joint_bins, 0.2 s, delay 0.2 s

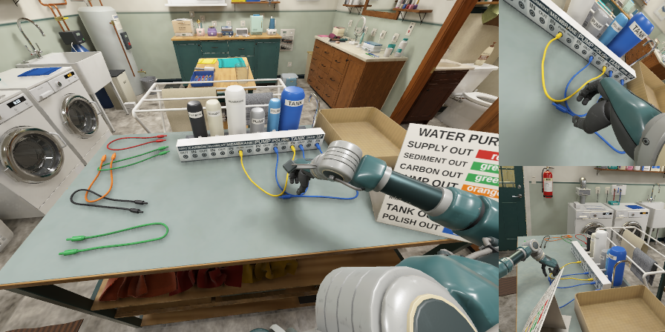R joints 112 116 -113 137 -127 69 -124, 346 -410 923, 3 6 -100, 87 -49 0, 31, tips 15 24 124, 24 70 125, 7 70 125, -10 40 66, -22 39 60. Torso joints 653. Base. Head -36 43. Camera 117 -54 1380, 59 -43 -68, -59 -81 0

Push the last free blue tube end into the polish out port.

127 124 121 129 121 125 137 68 128 131 128 128 124 128 128 124 128 128 128 128 128 128 128 128 128 128 128 128 128
